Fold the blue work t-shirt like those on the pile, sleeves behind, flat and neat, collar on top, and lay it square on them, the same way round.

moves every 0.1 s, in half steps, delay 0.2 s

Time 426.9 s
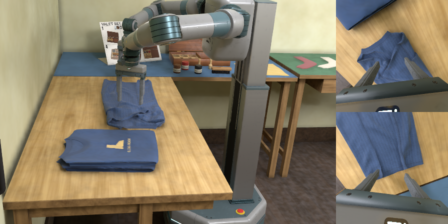C521 R452656802500600500410500543089e492574875 L464653669500600500404500530092e500557596

R560490513501544498495 L475484548500522500495
R563490512501544498495 L474482552500522500500
R565490512501544498495 L473486554500520500495
R563492512500540500495 L476490551500518500500
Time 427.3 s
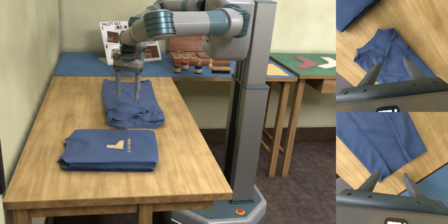C521 R460654804500600500423500564079e496573879 L460650676500600500409500541082e494554603

R559494510500536500495 L478494547502516501495
R549498508500528500495 L481496540502514501500
R540498505500522500495 L484498530502510501495
R525498503500514500495 L492498518
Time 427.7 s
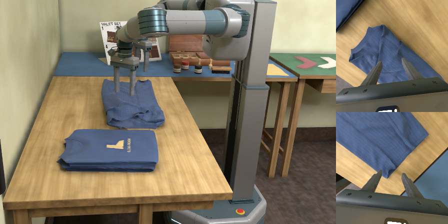C521 R470653806500600500439499579069e502573883 L456649684500600500413500550072e488554610

R513498501500506500495 L497498507500504500495
R505498498500502500495
R504498497500500500495
R503498499500500500495
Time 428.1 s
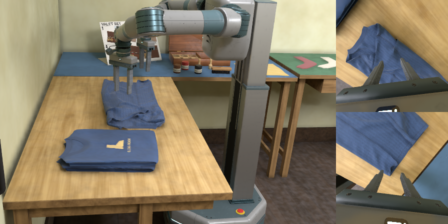C521 R474653807499600500446499584059e505572884 L454648687500600500415500553062e486554613

R503498499500500500495
R503498499500500500495
R502498496
R501498494 B500500498
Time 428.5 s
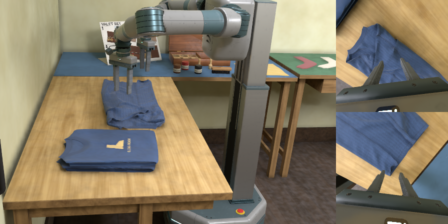C521 R474653807500600500446500584049e505572884 L454648687500600500415500553062e486554614

R498498490500498500500 B500499496
R495498487 B500499495
R492498483500496500500 B500498493
R489498475500496500500 B499498491
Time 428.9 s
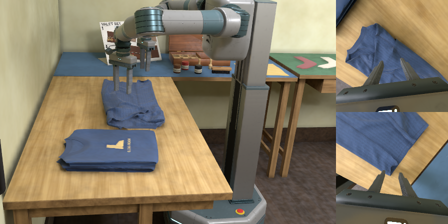C521 R474653807500600500446500584049e505573885 L453648689500600500416500554062e485554614

R487498472500494500500 B499498489
R487498467500494500500e459504474 B499497488
R485498462500492500500 B500497486
R481498460500492500500 B499497485
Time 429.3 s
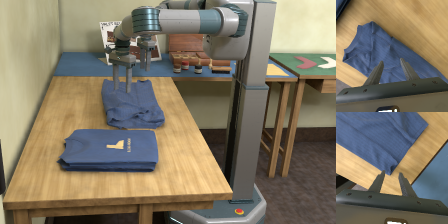C521 R474653807500600500446500584049e506574885 L452648693500600500417500557062e482554618

R479498455500490500500 B499496483
R479496450500490500500 B499496482
R477496450500490500500 B499496481
R475498444500490500500 B499496480
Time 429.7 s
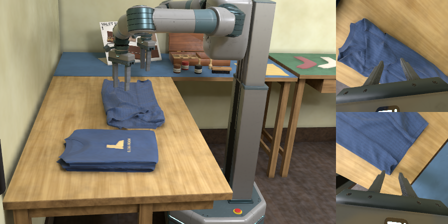C521 R474653808500600500446500584049e506575886 L450648701500600500420500560062e477554624

R472498441500488500500 B499495479
R471498440499488502500 B499495478
R471498438499488502500 B499495478
R472498436499488502500 B499495477
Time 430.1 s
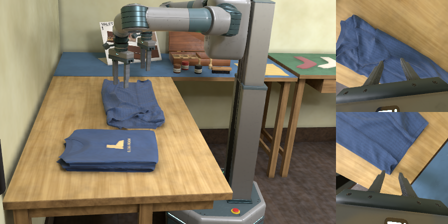C521 R474653808501600500447500584049e506577886 L449648712500600500424500565062e471554633

R471498434500488500500 B499495476
R469498433500486500500e433504445 B499495476
R469498433500486500500 B499495476
R468498432500486500500 B499495476
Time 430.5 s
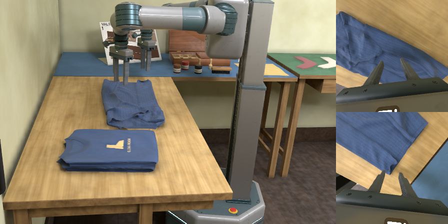C521 R474653808500600500447500585049e507579886 L448648724500600500429500571062e464554643

R469498433500488500500 B499495476
R469498433500488500500 B499495476
R470498436499488502500 B498495477
R470498436499486502500 B498495477
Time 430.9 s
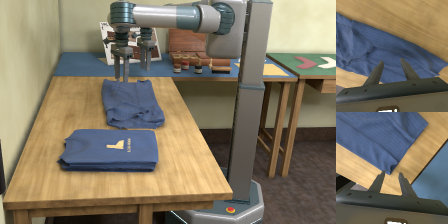C521 R474653808501600500447500585049e507580886 L447648736500600500434500576062e458554654

R472498436499486502500 B499495478
R471498438500488500500 B499495478
R471498440500488500500 B499495479
R473498443500490500500 B499496480
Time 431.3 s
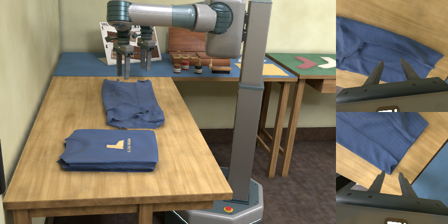C521 R474653808500600500446500584049e509581885 L448648747500600500440500580062e453554666

R476498447499490502500 B499496482
R477498450499490502500 B499496483
R478498452500490500500 B500496484
R480498458500492500500 B500497485
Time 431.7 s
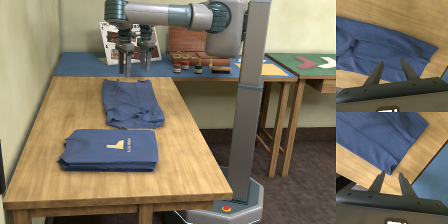C521 R474653807500600500446500584049e511582884 L449648757501600500445500583062e449554676

R482498463500492500500 B499497486
R485498466 B499498488
R488496470501494503500 B500498490
R490498473 B500498492
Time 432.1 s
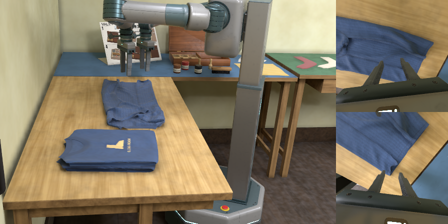C521 R474653807501600500446500584049e512583882 L450649765501600500449500586062e446554684

R490498480500496500500e481492480 B499498494
R494498484500496500500e486494487 B499499495
R496498489
B500500499
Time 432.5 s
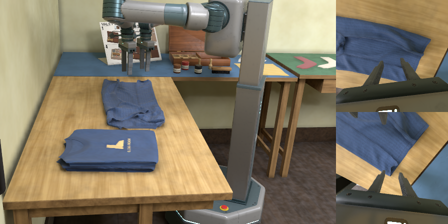C521 R473653806500600500446500584049e513583881 L451648769501600500450500587062e445554688

R500500496
hold
R503498499
hold
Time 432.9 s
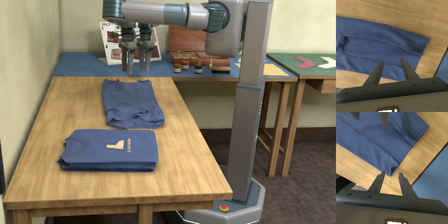C521 R473653806500600500445500584049e512582881 L451648769500600500451500587062e445554689

hold
R502500501500502500500 L497500507500502500497
R502500501500506500500 L489504515500506500500
R504502502500510500500 L481506526500510500496
R504504502500514500497 L472510536500512500495
R505506503500520500500 L463512547500516500500
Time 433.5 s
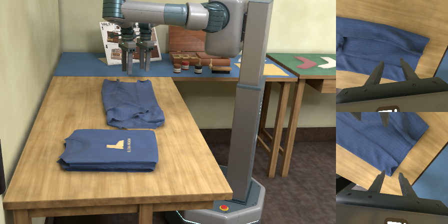C521 R473653806500600500446500584049e512582881 L450649770501600500452500588059e445554690

R505508503500522500500 L457516555500518500496
R507508503500526500500 L452518561502520501500
R507508503500526500497 L451518563501522503497
R507508503500526500500 L449518562501522503500
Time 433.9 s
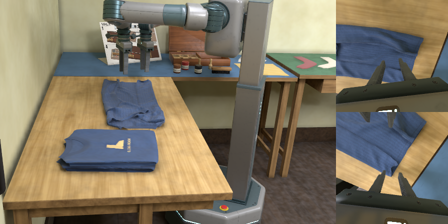C521 R474655806500600500454500589046e513583881 L445651777501600500459501591050e444557696

R508508502500526500500 L451518563499522502497e506520569
R507508503500526500500 L449518562500522500500e507524574
R505508503500524500497 L449516562502522501500e508524572
R505508503499522502500 L454518556502520501500e510524569
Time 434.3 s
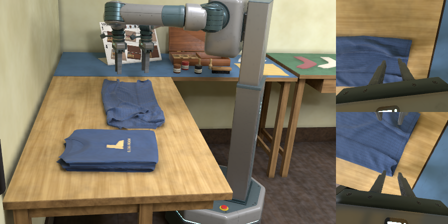C521 R474656807500600500468500595043e514585881 L436654787501600500470501596044e445560707

R505506503500520500500 L459514549501516503496e511524562
R504502500500516500500 L468508540501514503500
R504504500500512500500 L478506529501510503500
R503502499500508500500 L488504516
